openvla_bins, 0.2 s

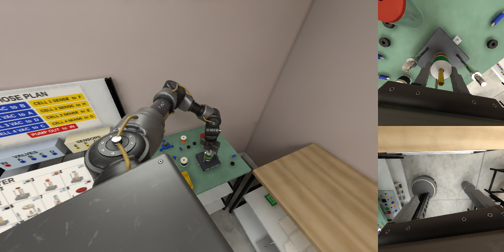R 571 412 0, 0 76 65, 56 54 -63, 110. L 130 174 832, 3 73 68, 79 40 -47, 45. Head 56 41. Camera 1632, 0 -76 -65

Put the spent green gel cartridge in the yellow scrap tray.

128 128 128 128 128 128 255 128 110 112 128 128 128 81 128 128
